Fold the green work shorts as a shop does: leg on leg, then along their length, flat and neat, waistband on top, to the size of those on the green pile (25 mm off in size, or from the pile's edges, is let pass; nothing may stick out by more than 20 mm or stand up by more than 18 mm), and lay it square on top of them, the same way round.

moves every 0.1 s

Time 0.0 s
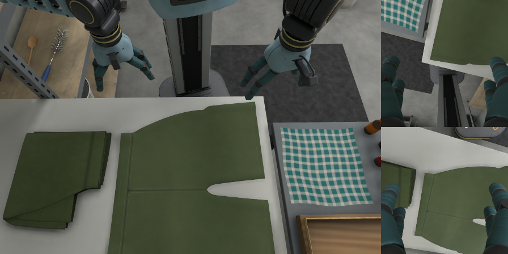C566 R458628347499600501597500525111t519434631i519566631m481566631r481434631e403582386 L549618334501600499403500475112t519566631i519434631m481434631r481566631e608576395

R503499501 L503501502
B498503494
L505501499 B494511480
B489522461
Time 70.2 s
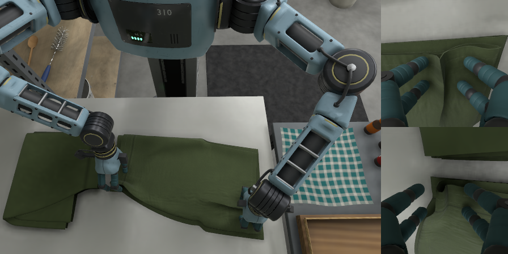C566 R442686293498594466507534594050t518467631i519533631m481533631r481467631e383593336 L543690269500600500486500401035t519529630i519477629m481476629r481521629e581604327

L499500501t500488499i500516497m500517497r500484497
Lt500493500i500506500m500506500r500494500
Li500499502m500500502r500500502
Lt500498501i500498502m500498502r500502502
Lt500500501i500497502m500497502r500502502
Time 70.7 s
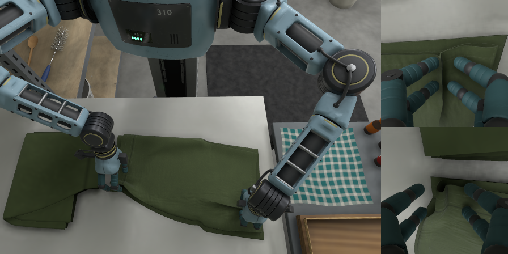C566 R442686293498594466507534594050t518467631i519533631m481533631r481467631e383593336 L543690268500600500486500401018t519520630i519485629m481484629r481513629e581604327

L500500501r500502502
Li500498502
Lm500498501r500502501
Lt500500501i500498501m500498501
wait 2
L500500500r500501501
hold
L499500499
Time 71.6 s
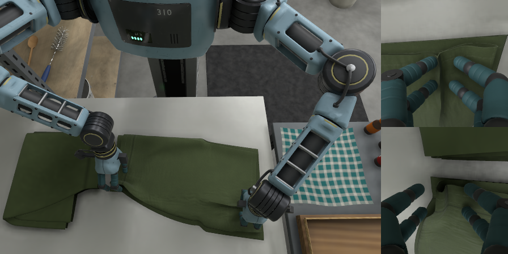C566 R442686293498594466507534594050t518467631i519533631m481533631r481467631e383593336 L543690268500600500486500401020t519519631i519483630m481483630r481514630e581604327

hold
hold
L500500499
hold
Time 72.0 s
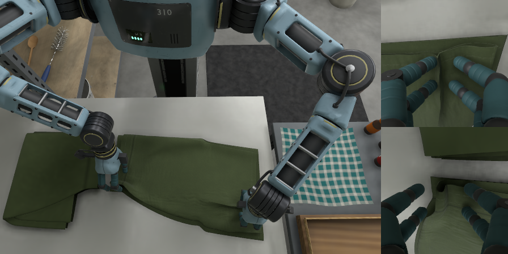C566 R442686293498594466507534594050t518467631i519533631m481533631r481467631e383593336 L543690268500600500486500401020t519519631i519483630m481482630r481514630e581604327

L500500499
hold
hold
L499500500
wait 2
R501500497 L500500500t500502501i500499501m500498501r500503501
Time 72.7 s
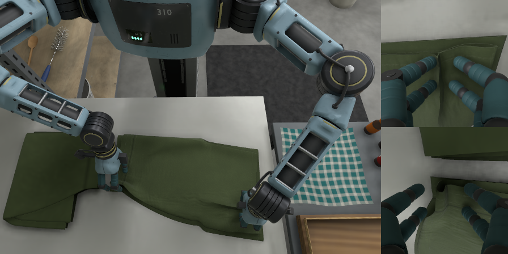C566 R442686293498594466507534594050t518467631i519533631m481533631r481467631e383593336 L543690267500600500486500401021t519519631i519482630m481482631r481514630e581604326

R503500494 L500500499t500507500i500492501m500492501r500510501
R504500491 L499500498t500513500i500485501m500486501r500518501
R504500490 Lt500514500i500484500m500485500r500518500
R503500490499500501500 L499500499t500512500i500485500m500486500r500516500
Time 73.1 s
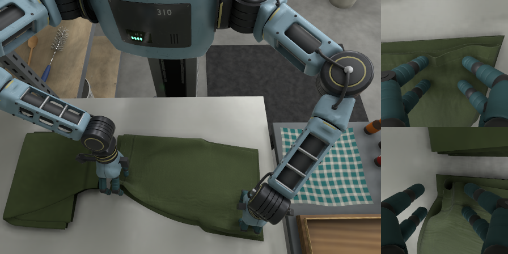C566 R443686289498594466507534594050t518467631i519533631m481533631r481467631e385594335 L542690267500600500486500401046t519532631i519470631m481470631r481529631e580604326

R502500489 L499500499t500508499i500489499m500489499r500513499
R501499489 L500500499t500506499i500492499m500492499r500510499
R500499489 L500500499t499503500i500494500m500494500
R500500490 L500499499t500501500i500499500m500499500r500501500
